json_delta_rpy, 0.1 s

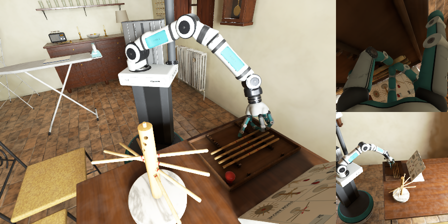R 292 715 32, 35 30 -89, 68 58 46, 5, tips 0 -10 131, 103 -33 138, 6 9 132, -6 9 132, -104 -34 137. Base. Camera 1008 452 589, -80 -24 -55, -24 97 -7

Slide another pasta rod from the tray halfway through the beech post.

{"arm": {"position": {"x": -1.1, "y": -0.6, "z": 9.1}, "grip": 0.00, "index": {"index_x": -2.3, "index_y": 0.6, "index_z": 1.4}, "little": {"little_x": 1.2, "little_y": 0.3, "little_z": 0.9}}}
